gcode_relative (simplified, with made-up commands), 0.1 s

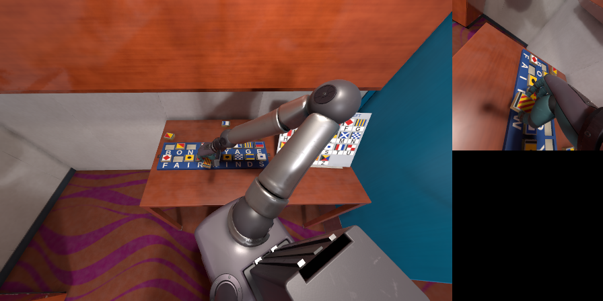R 418 1 84, 3 -3 -100, 69 72 0, 24, tips 15 19 124, 14 71 125, 7 45 62, -10 43 56, -22 42 51. Base. Camera 5 117 748, 52 -29 -81, -48 -88 0

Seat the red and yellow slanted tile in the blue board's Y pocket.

G91 G1 X8.1 Y-15.3 Z-0.2 A-0.3 B-0.2 C-6.9 S9.0
